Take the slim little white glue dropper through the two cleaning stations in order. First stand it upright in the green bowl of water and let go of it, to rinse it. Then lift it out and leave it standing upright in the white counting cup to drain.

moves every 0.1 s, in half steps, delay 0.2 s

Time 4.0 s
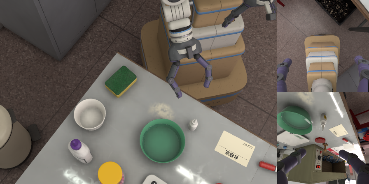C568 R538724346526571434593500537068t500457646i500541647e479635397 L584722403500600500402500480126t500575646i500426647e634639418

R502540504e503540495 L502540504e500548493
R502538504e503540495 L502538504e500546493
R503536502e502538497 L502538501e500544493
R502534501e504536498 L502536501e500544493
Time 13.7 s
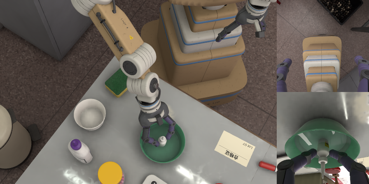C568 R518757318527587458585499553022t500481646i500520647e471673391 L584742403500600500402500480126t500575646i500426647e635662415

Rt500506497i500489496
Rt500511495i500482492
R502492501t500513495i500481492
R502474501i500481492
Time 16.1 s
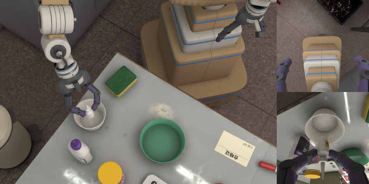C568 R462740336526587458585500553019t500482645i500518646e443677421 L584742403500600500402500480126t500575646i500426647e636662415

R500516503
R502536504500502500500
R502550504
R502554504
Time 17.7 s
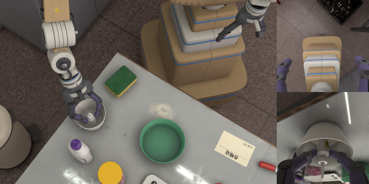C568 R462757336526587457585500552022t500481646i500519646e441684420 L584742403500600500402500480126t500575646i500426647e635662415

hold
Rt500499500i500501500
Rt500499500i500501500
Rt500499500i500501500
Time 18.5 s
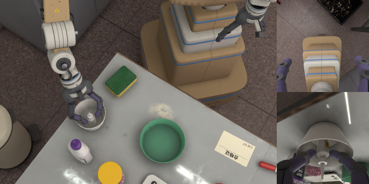C568 R462757336526587458585500552029t500477646i500522646e441684420 L584742403500600500402500480126t500575646i500426647e635662415

R500472503t500483500i500516500
R502446504i500515500
R499420509t500491500
R494406515e504474508
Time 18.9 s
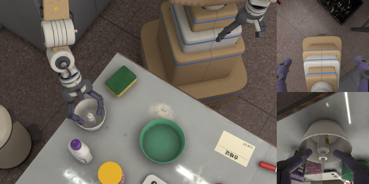C568 R462754336526587457585500552050t500466646i500532647e441683421 L584742403500600500402500480126t500575646i500426647e635662415

R486410527e500478517
R481422538500500500500
R482440536
R487458530e502478518
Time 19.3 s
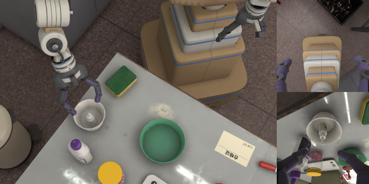C568 R460735339526586457585501552061t500461646i500539646e441679424 L584742403500600500402500480126t500575646i500426647e635662415

R492478519
hold
hold
hold
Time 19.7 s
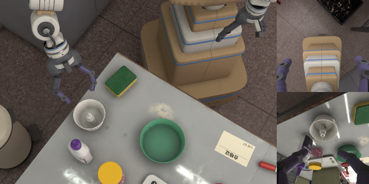C568 R457728344526586457585501552061t500461646i500539646e441676428 L584742403500600500402500480126t500575646i500426647e635662415

hold
hold
hold
hold
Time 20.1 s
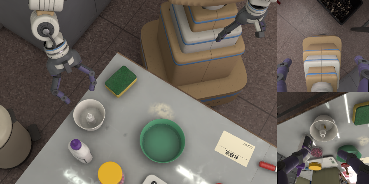C568 R457728344526587457585500552061t500461646i500539646e441675428 L584742403500600500402500480126t500575646i500426647e635662415

hold
hold
hold
hold
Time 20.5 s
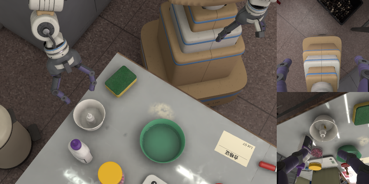C568 R457728344526587457585500552061t500461646i500539646e441675428 L584742403500600500402500480126t500575646i500426647e635662415

hold
hold
hold
hold
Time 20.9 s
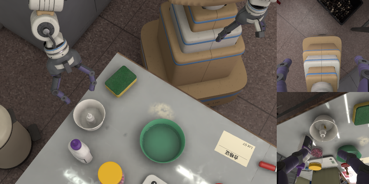C568 R457728344526587457585500552061t500461646i500539646e441675428 L584742403500600500402500480126t500575646i500426647e635662415

hold
hold
hold
hold
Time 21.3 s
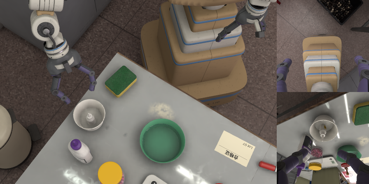C568 R457728344526587457585500552061t500461646i500539646e441675428 L584742403500600500402500480126t500575646i500426647e635662415

done
